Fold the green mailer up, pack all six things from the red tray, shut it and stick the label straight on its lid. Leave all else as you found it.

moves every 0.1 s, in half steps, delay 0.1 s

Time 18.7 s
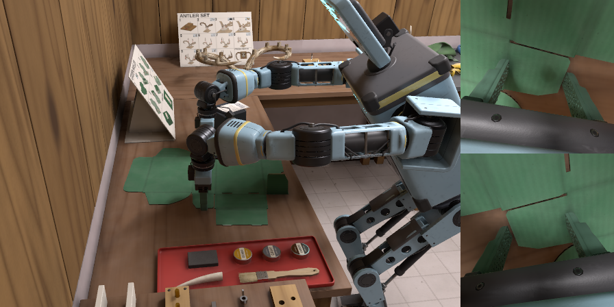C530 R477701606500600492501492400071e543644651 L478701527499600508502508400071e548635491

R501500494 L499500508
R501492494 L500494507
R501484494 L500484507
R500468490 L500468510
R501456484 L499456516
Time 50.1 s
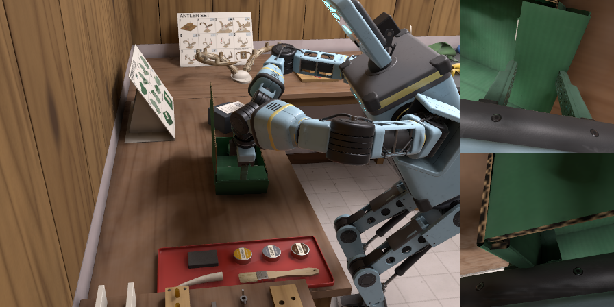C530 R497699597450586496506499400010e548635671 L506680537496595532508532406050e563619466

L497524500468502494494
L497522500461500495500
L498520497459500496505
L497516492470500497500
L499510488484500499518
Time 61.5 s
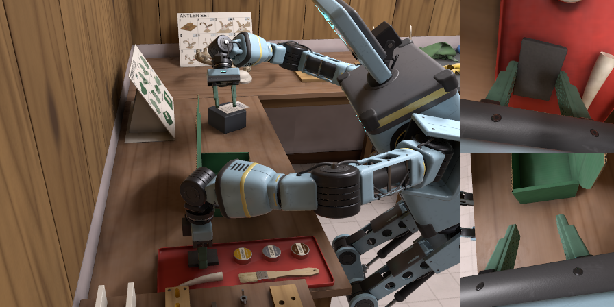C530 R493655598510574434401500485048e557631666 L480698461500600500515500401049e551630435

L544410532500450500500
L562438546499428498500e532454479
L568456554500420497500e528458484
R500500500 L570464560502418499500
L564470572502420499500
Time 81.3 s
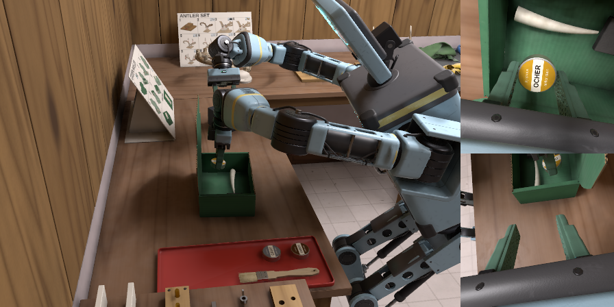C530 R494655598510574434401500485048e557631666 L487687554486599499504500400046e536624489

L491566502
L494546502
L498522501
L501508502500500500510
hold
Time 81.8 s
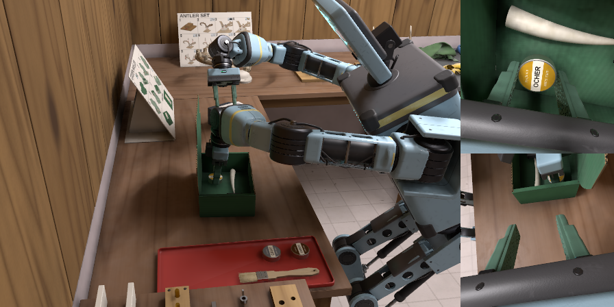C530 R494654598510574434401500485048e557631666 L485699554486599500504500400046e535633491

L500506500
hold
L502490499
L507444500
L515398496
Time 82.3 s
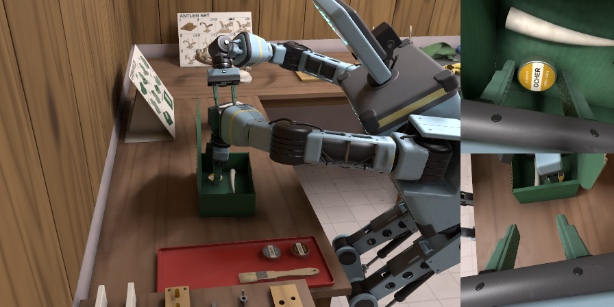C530 R494655598510574434401500485048e557631666 L486698554486599499504500400056e535633491

L520390473e510432460
L525410444500500500504e512438433
L526446408
L526480382500502497506
L526498372
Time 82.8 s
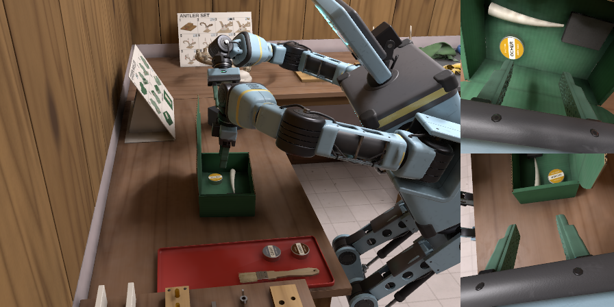C530 R494654598510574434401500485048e557631666 L492675539485599500504500400063e537618475

L526500372499502498503
L528500374e546496388
L526500372500502500503e555498391
L528498374
L530502374
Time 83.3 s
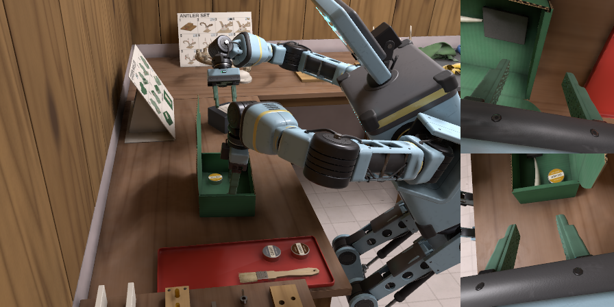C530 R494655598510574434401500485048e557631666 L499675504485599500502500400069e549617443

L545512383499502498500
L560526394
L575538406499502498500e587530419
L580544417e590530430
L567538437499502498500
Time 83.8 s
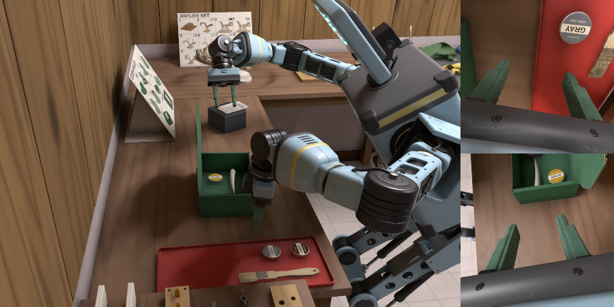C530 R494654598510574434401500485048e557631666 L515681475486599500500500400069e570624417

L549528455
L526514478
L508504494
hold
hold
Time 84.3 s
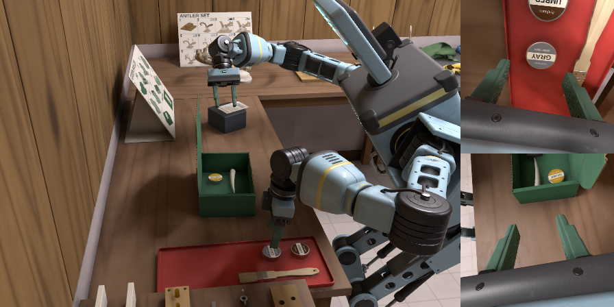C530 R494655598510574434401500485048e557631666 L524686466486599500499500400069e583629409

L499534498
L499566496
L499566496
L500546497
L500522500
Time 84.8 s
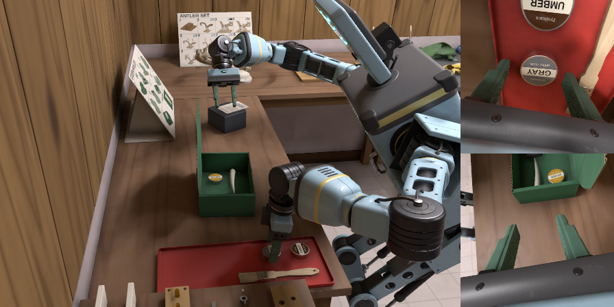C530 R494655598510574434401500485048e557631666 L524697466487599500500500400069e582633409

L500506500501502502460
L500500500500502500460
L500500500500500500460
L500500500500500500460
L500500500500500500490
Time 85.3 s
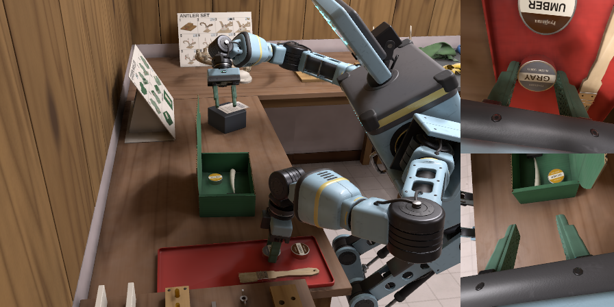C530 R494655598510574434401500485048e557631666 L524700466486599500499500400046e582634409

L500500500500500500490
L498492501500500500490
L487448510500498500500e490476507
L471404522e475458516
L444400545500498500500e443452538
L423424568500496500500e417454560
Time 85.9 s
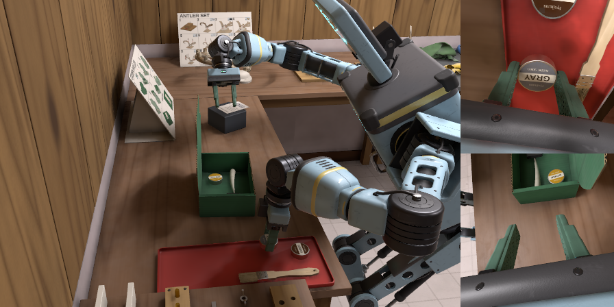C530 R494654598510574434401500485048e557631666 L522692467486599500500500400046e580629410

L418446587500496500500e406458578
L424462602500496500500e407462590
L442480616
L457496625
L463506631501498502500
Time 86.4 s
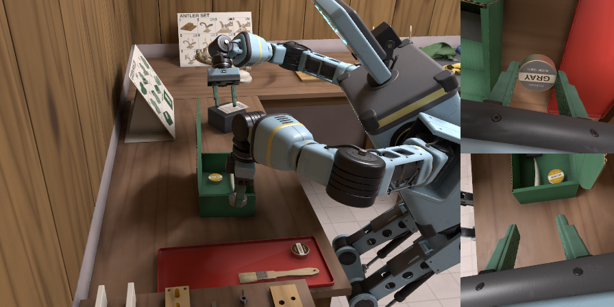C530 R494654598510574434401500485048e557631666 L501674493487599499503500400046e556619432

L466508631e440492610
L468508630
L470506626
L474508602
L481506572501498502500
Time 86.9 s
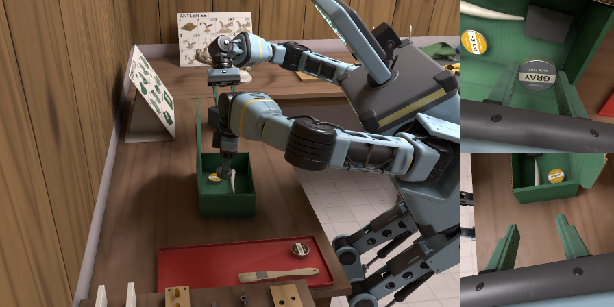C530 R494655598510574434401500485048e557631666 L492676529487599499504500400046e540618463

L491502537
hold
hold
hold
hold
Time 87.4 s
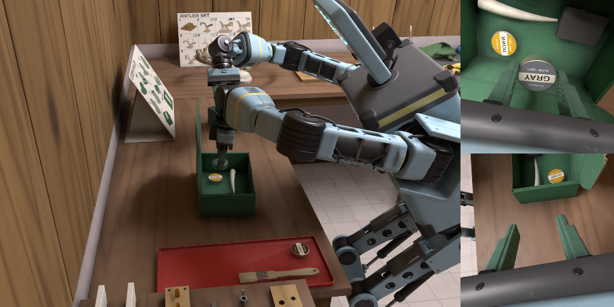C530 R494655598510574434401500485048e557631666 L490676539486599500505501400046e537619473

hold
L493538500
L488574501
L487586502
L487580502e491538514
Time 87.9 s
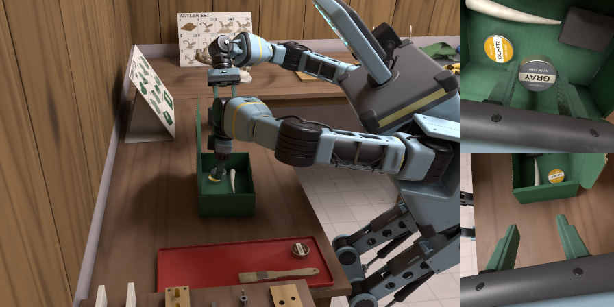C530 R494655598510574434401500485048e557631666 L488687539487599500505500400046e536624474

L490566503e494528515
L493544500
L497522500
L500508500500500500510
L500502500
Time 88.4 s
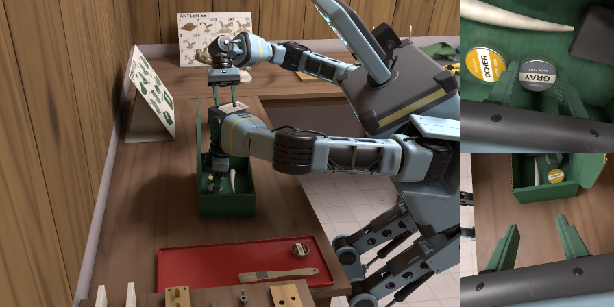C530 R494655598510574434401500485048e557631666 L486700539486599500505500400047e535631476

hold
hold
L501490502
L508446501
L515400496
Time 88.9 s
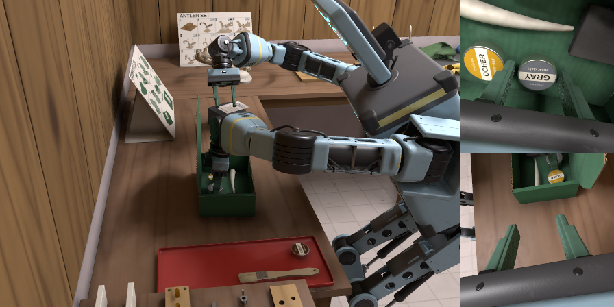C530 R494655598510574434401500485048e557631666 L486699539486599500505500400056e535631476

L520388473498500501503
L526408445499502498506
L529448413
L530482387500500500503
L530496377500500500500e546490388
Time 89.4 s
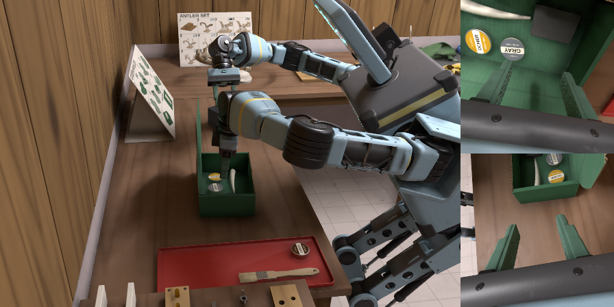C530 R494655598510574434401500485048e557631666 L493675525486599500504500400065e540618462

L532498376499502498504
L533498377
L537502379
L558508394
L581516411500502500500
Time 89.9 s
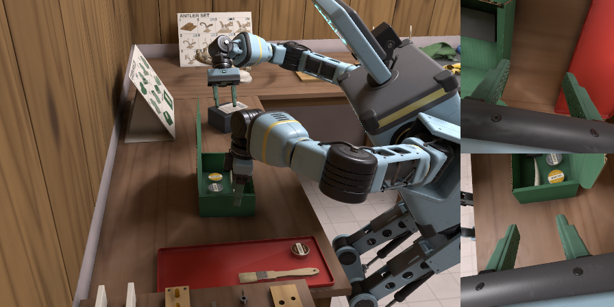C530 R494655598510574434401500485048e557631666 L503675491486599500503500400069e555619433

L598524431e584522422
L609530445e585522433
L612534453e590528437
L609532455500502497500
L589526463
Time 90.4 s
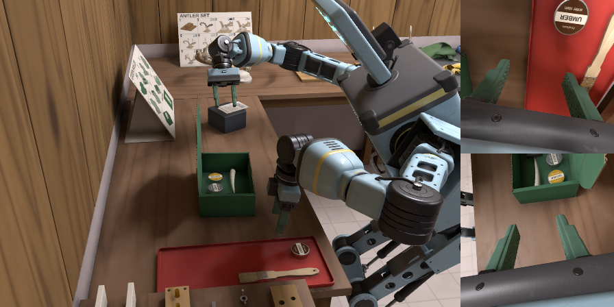C530 R494655598510574434401500485048e557631666 L528682475485599500502500400069e579626411

L564520472
L533510487
hold
L500500500
hold
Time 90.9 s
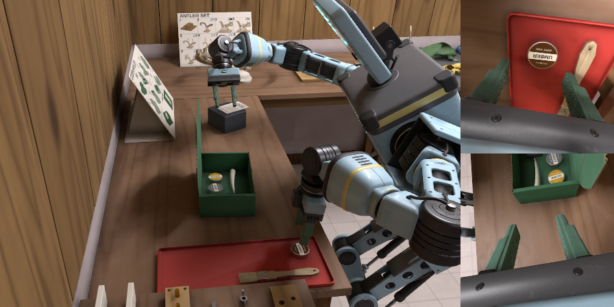C530 R494655598510574434401500485048e557631666 L542686469486599500501500400069e593632405

L500506500
L500536497
L501564494
L501562494
L500544497
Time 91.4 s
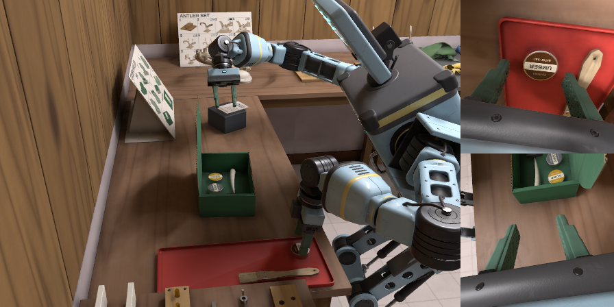C530 R494655598510574434401500485048e557631666 L542695468487599500501500400069e593634405

L502522499
L500506500500500500460
L500500500500500500460
L500500500500502500460
L500500500500502500460
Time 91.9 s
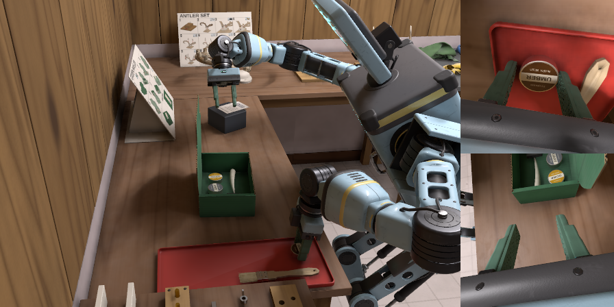C530 R494655598510574434401500485048e557631666 L542700468487599500501500400052e593636405

L500500500500500500490
L500500500500498500490
L498492501500500500490
Re501500502 L484450505e489478506
L461408512e471462512
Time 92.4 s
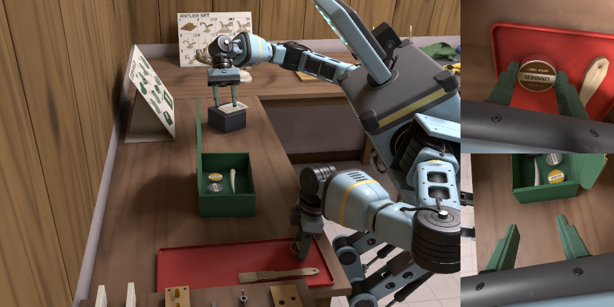C530 R494655598510574434401500485048e557631666 L542698468487599500500500400046e593636405

L429414526500498500500e437454530
L399440539e409452549
L383454544498498501500e403458558
L381460548498496501500e406460568
L390472563
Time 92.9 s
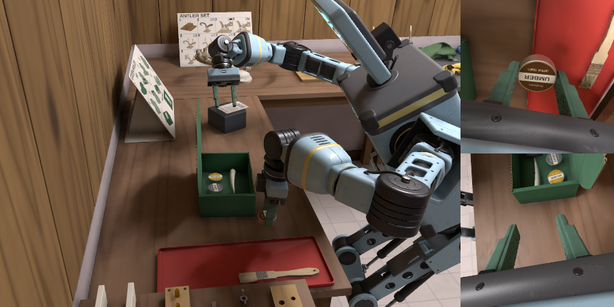C530 R493654598510574434401500485048e557631666 L518678477487599499502500400046e575624414

L403480583
L424490602
L442502616501498502500e426488598
L453508623e434490605
L459510621
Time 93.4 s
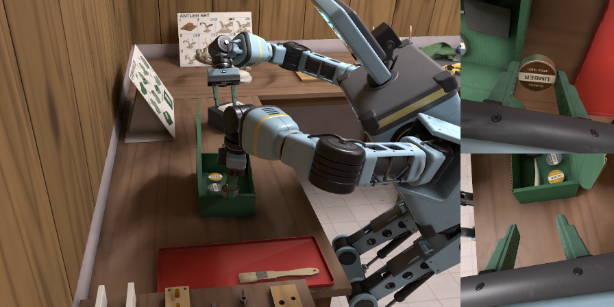C530 R494654598510574434401500485048e557631666 L496675504487599499504500400046e551618439

L469510601
L479510571
L489504536
L497502510
hold
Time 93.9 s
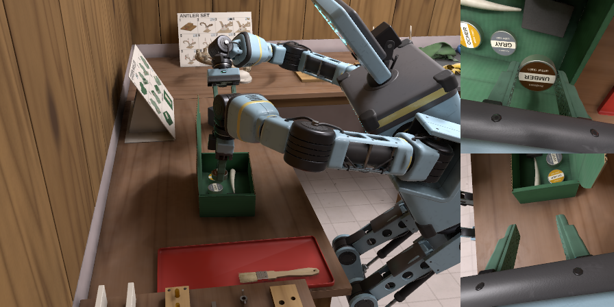C530 R494655598510574434401500485048e557631666 L490676524487599499504500400046e540619460

hold
L494536499
L492572499500498500500
L490588497
L490580497
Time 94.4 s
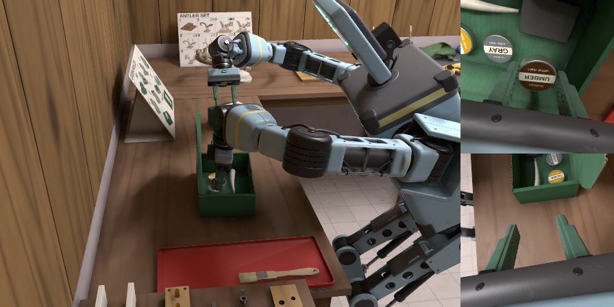C530 R494655598510574434401500485048e557631666 L489684524487599499504500400046e539623461

L492564499e493528508
L494546499
L498524501
L500508500498500501510
hold
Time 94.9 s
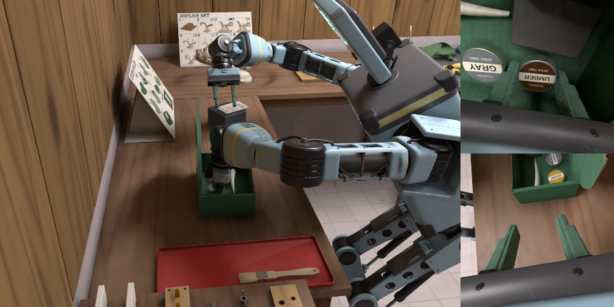C530 R494655598510574434401500485048e557631666 L487700524487599500505500400046e538630462

L500500500500500500500
hold
L502490499
L507446500
L515400496
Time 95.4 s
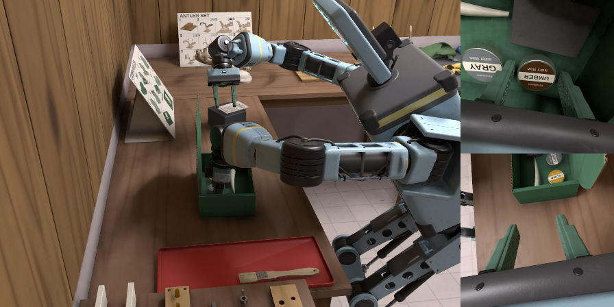C530 R494655598510574434401500485048e557631666 L487698523487599499505500400056e538630462

L523390478
L530408450500498497496
L536446415501498494500e541470421
L542480390501498494494e552486403
L544496382501496494500e558500401
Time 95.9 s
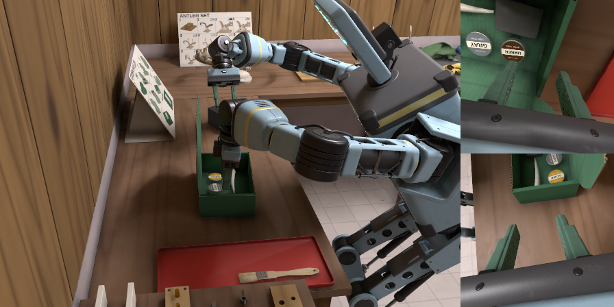C530 R494655598510574434401500485048e557631666 L495675509488599499506500400049e545618449

L544500382500496493500
L546508382500496493500
L550518384500496493500
L552526386500496493500
L552532390500496493500e579526433
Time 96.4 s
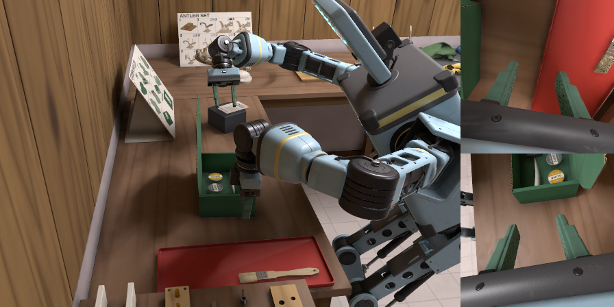C530 R494655598510574434401500485048e557631666 L507677480492600500509500400049e563622424

L554534389500496493500e583528440
L552530396501496492500e578528451
L543526415500496493500
L530518440499496496500
L514510469
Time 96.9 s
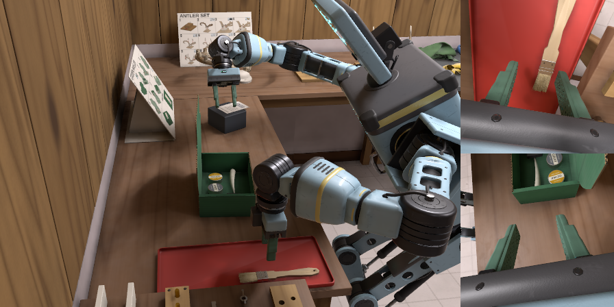C530 R494654598510574434401500485048e557631666 L521685450499600500513500401049e585629408

L503502490
hold
hold
L500536500
L500570497
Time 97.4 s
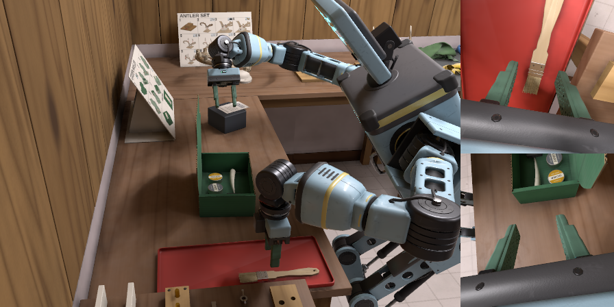C530 R494655598510574434401500485048e557631666 L522687448499600500514500401049e588631407

L499570496
L499548498
L500524500
L500506500500500500460
L500500500500500500460
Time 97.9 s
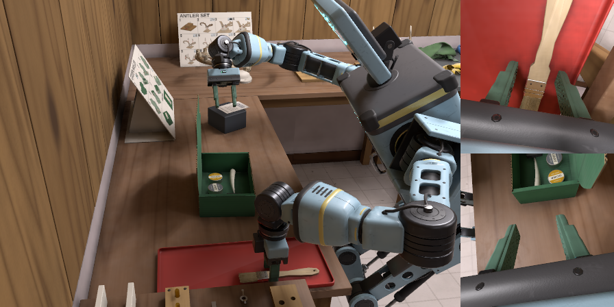C530 R494655598510574434401500485048e557631666 L522700447500600500514500401049e587635407

L500500500500500500460
L500500500500500500472
L498492501500498500500
L494448512501490502500
L484408529504476502500e489468508
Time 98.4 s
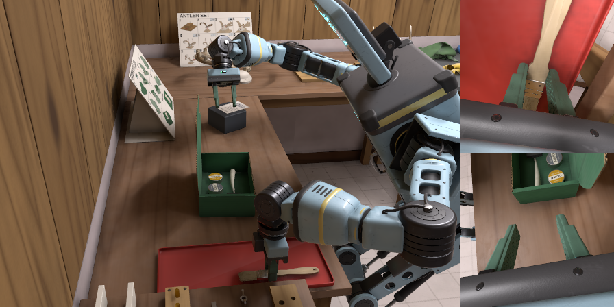C530 R494655598510574434401500485048e557631666 L522698448500600500515500401025e587635407

L469412561506452505500
L453436588510428507500
L446454601512418509500
L446462604513416510500
L449470609513420510500e434466552
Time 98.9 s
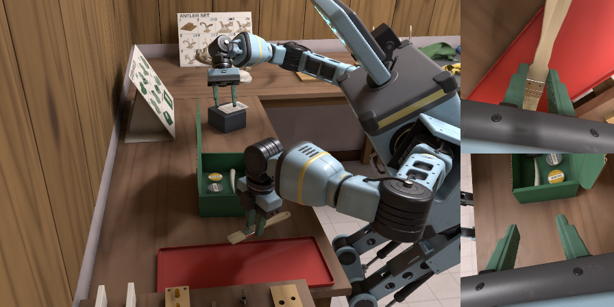C530 R494655598510574434401500485048e557632666 L512680465493600505561509421025e576626413

L451478615510428510500e430464563
L458488620506440508500e427468575
L467498623505452506500e428474584
L473504623503462508500e431482592
L473508623503466508500e436484601
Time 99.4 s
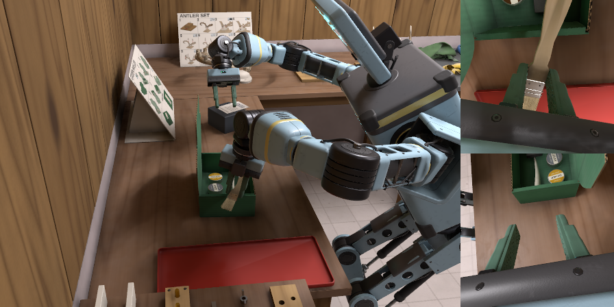C530 R494655598510574434401500485048e557631666 L499675501480598504595520476025e556617432

L476512624502468506500
L478508620502470506500
L481508597501476504500
L486506568501484504500
L493502533501492504500
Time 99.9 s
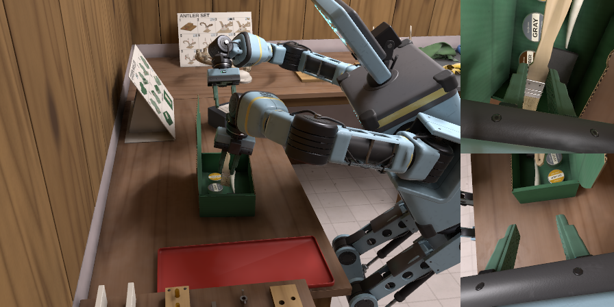C530 R494655598510574434401500485048e557631666 L493678532475597499597525502025e541615461

L497500510
hold
hold
L492528499
L485556496
L482568496e488532511
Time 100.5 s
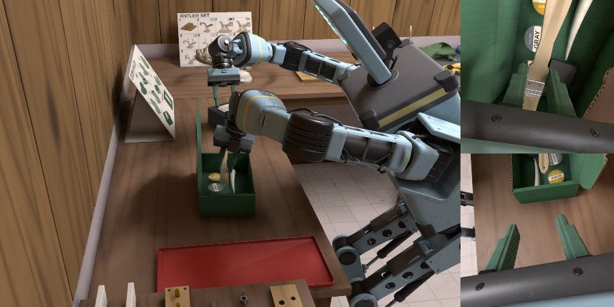C530 R494654598510574434401500485048e557631666 L492680534474596499596526504025e540617466

L482564499e491526512
L486550498e494526505
L490536497e494524505
L494518499e497514502
L500506500500500500510e498502504
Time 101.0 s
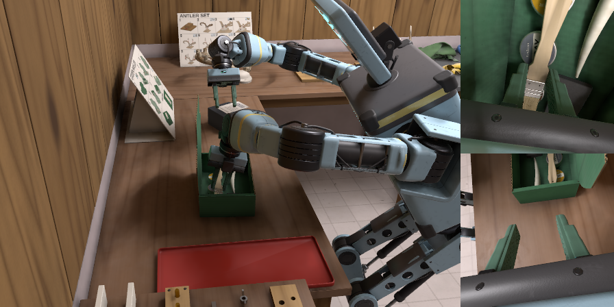C530 R494655598510574434401500485048e557631666 L488695534474597499596526504025e537624468

L500502500
hold
hold
hold
hold
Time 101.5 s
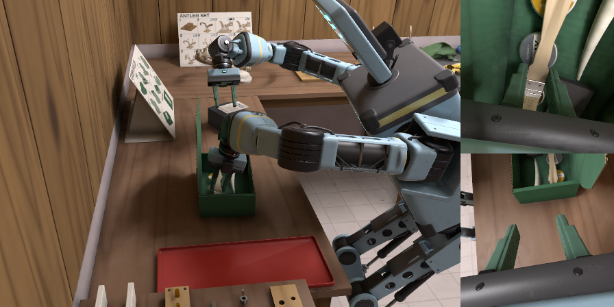C530 R494655598510574434401500485048e557631666 L488696534474597499596526504025e537625468

hold
hold
L502494499
L510462500
L518428501
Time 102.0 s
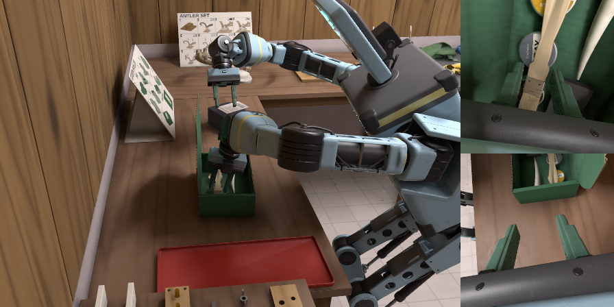C530 R494655598510574434401500485048e557631666 L488696534474597499596526504035e537624468

L524412502
L522414493500500497506
L517426460508500487500
L513438420516500478508
L512444400521502474500
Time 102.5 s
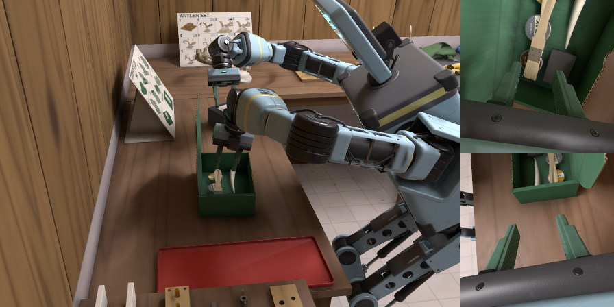C530 R494655599510574434401500485048e557631666 L494673528480598503598520505047e541615461

R496498495 L511444399521502474503e541502414
R478496487503504500500 L505446401523502480500e542502423
R456494475508506501500 L497448402526502485500
R446492468510508500500 L484450402531502492500
R445492467510508500500 L469452408529500498500
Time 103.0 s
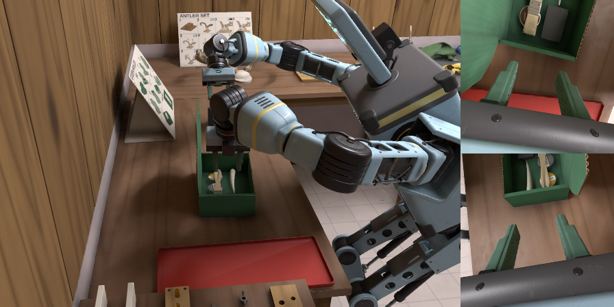C530 R487653594508577436401500488048e553630661 L495657500498596526600501505050e552616438

R446490468508508501500 L443450448513500500500
R450492470510508503500 L422450489496500498500
R457496480507508502500 L424460515486500498500
R468496484504506502500 L443474521484500499500
R484496489 L471486514
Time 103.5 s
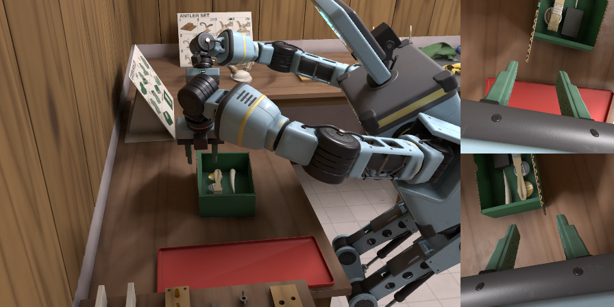C530 R474652587503581442400501495048e544625645 L478645492499595531600499504050e549615444

L489496506
hold
L500500503498500501500
R499504498500500500484 L500504503498500501482
R504526482 L499532508
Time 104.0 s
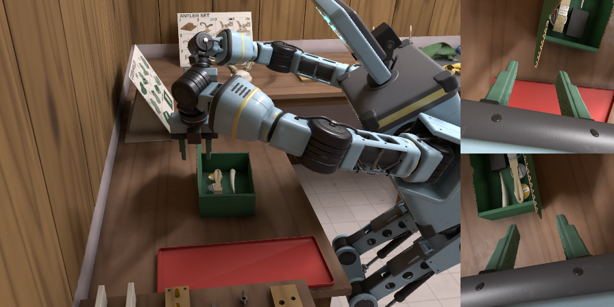C530 R473651586503581442400500496048e543625642 L476644493499596528600500504050e546613451

R507552462502500499478 L498562514500500500475
R504554462 L499564516e497520490
R503540470 L500546513
R502520486 L500524507
R502508496498500501476 L500508503500500500476
